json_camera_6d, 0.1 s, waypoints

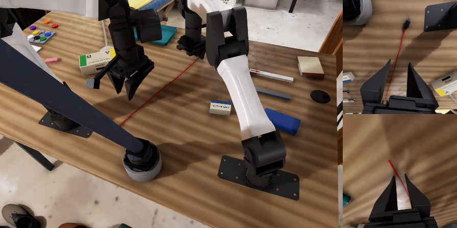R 115 -236 889, 4 66 75, 66 55 -52, 25. L -139 -60 651, 4 63 78, -79 -45 41, 45. Camera 570, -6 -62 -78
{"right": {"position": [0.115, -0.236, 0.889], "rotation": [0.750, -0.517, 0.413, 0.660, 0.545, -0.516], "gripper": 0.025}, "left": {"position": [-0.139, -0.060, 0.651], "rotation": [-0.610, 0.632, -0.478, -0.791, -0.454, 0.409], "gripper": 0.045}}

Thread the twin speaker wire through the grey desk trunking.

{"right": {"position": [0.115, -0.236, 0.889], "rotation": [0.755, -0.513, 0.409, 0.655, 0.552, -0.516], "gripper": 0.019}, "left": {"position": [-0.139, -0.060, 0.651], "rotation": [-0.615, 0.624, -0.483, -0.788, -0.451, 0.420], "gripper": 0.045}}
